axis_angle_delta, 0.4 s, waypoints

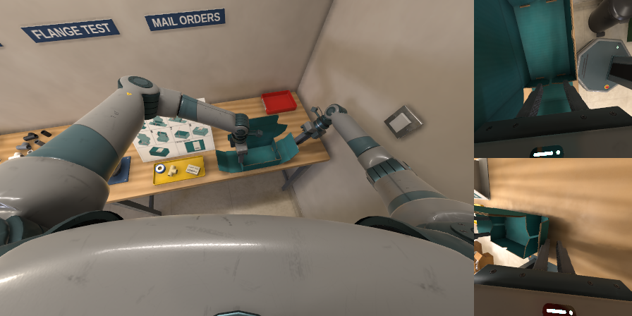R 599 -307 66, -11 49 -87, 19 -85 -50, 17. L 516 -6 80, 0 -1 -100, -98 -21 0, 54. Base. Head 1 63. Camera 118 -1 831, 46 1 -89, 2 -100 0

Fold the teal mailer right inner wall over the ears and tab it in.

right position: -1.1 5.0 2.0; rotation: 0.88 0.23 0.41 0.4; gripper: 2.0
left position: 0.0 0.2 -0.6; rotation: 0.61 -0.75 0.27 0.7; gripper: 5.4
base: 0.0 0.0 0.0
